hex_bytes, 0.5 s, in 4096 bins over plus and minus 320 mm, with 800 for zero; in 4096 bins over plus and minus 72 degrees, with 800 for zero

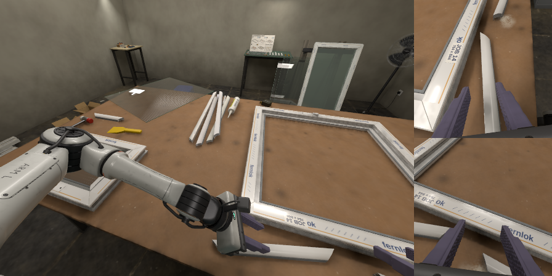R 451 447 125, 3 71 71, 100 0 -4, 64. L 154 497 180, 71 71 -1, -1 0 -100, 47. Base. Head 17 38. Camera 572, 0 61 79, 100 0 0

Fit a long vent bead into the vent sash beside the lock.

8008008008008008008028458448787C9802839A2D800800800800800
